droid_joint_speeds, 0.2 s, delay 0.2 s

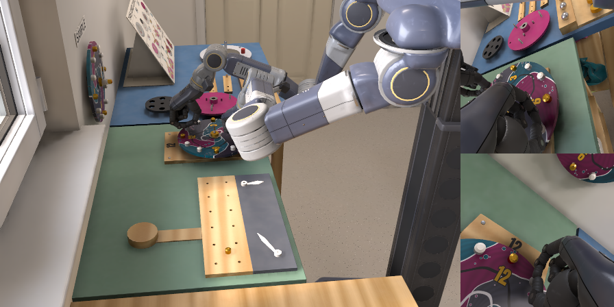R joints 22 27 -18 84 13 -78 -8, 559 -250 31, -9 -1 -100, 99 9 -9, 0, tips 17 40 105, 21 50 107, 6 44 65, -10 42 57, -22 41 52. L joints -4 64 -94 81 46 -56 39, 385 -179 31, -5 7 -100, -55 83 9, 0, tips 16 -40 105, 20 -51 107, 7 -44 68, -10 -42 60, -22 -40 55. Torso joints 595. Base. Camera 358 1080 760, 4 -85 -52, -100 -5 -1

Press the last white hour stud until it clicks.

[0.01, 0.00, 0.00, 0.04, 0.00, -0.04, 0.00, 1.00, 0.008, 0.057, -0.037, 0.011, -0.051, -0.037, 0.000, 0.000, 0.000, 0.000, 0.000, 0.000, 0.000, 0.000, 0.000, 0.02, 0.02, 0.01, 0.04, 0.02, -0.03, 0.00, 0.99, 0.007, -0.033, -0.023, 0.007, 0.031, -0.023, 0.000, -0.003, -0.010, -0.005, -0.002, -0.012, -0.001, -0.006, -0.008, 0.000, 0.000, 0.000, 0.00]
